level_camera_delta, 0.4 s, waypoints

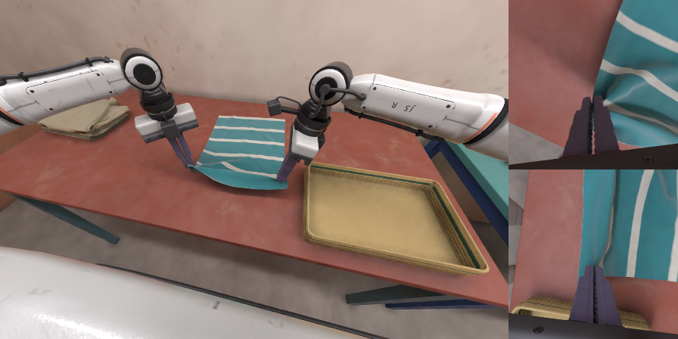R 79 384 297, -21 98 -3, 19 7 98, 2. L -202 384 351, 5 100 -2, 88 -4 47, 4. Base. Head 12 50. Camera 1289, 0 77 64, 100 0 0

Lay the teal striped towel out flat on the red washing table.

R490535453473495503498 L487536452475492489502 B500500500
